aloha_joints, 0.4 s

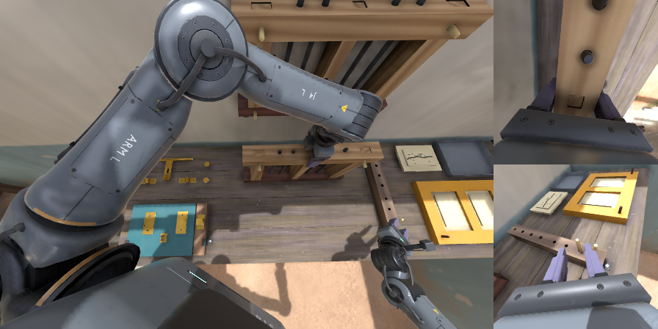R joints 41 75 -95 109 31 -56 -90, 484 -482 123, 75 -41 -52, -49 -87 -2, 34. L joints 113 -9 -127 75 -55 31 -63, 520 -55 261, 0 0 -100, -86 -51 0, 64. Torso joints 556. Base. Camera 208 26 812, 30 16 -94, 48 -88 0
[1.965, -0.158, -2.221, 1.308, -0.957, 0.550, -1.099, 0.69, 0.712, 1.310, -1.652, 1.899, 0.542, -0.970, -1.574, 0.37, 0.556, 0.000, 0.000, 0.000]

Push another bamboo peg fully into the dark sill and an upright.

[1.965, -0.158, -2.221, 1.309, -0.956, 0.548, -1.101, 0.58, 0.710, 1.295, -1.658, 1.882, 0.580, -0.986, -1.603, 0.37, 0.556, 0.000, 0.000, 0.000]
